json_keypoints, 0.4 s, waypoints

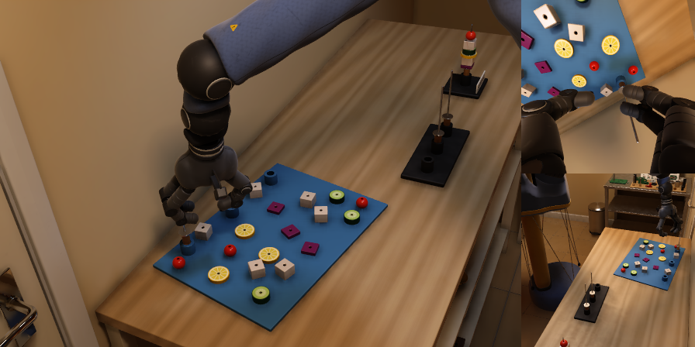R 623 -796 130, 11 -26 -96, 97 23 5, 40, tips 0 -32 159, 15 31 160, -15 30 160. Base. Camera 545 177 897, -3 -81 -58, -99 9 -8
{"arm": {"points": [609.3, -765.3, 245.0, 593.4, -803.0, 128.2, 651.9, -789.0, 131.3], "thumb": [0.0, -32.1, 158.8], "index": [15.2, 30.8, 159.9], "middle": [-15.2, 30.5, 160.5]}, "base": [0.0, 0.0, 0.000]}

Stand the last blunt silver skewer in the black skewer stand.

{"arm": {"points": [659.1, -782.3, 230.4, 644.0, -819.8, 113.4, 702.6, -805.6, 116.9], "thumb": [0.0, -32.7, 158.9], "index": [15.2, 31.4, 159.9], "middle": [-15.2, 30.8, 160.4]}, "base": [0.0, -0.1, 0.000]}
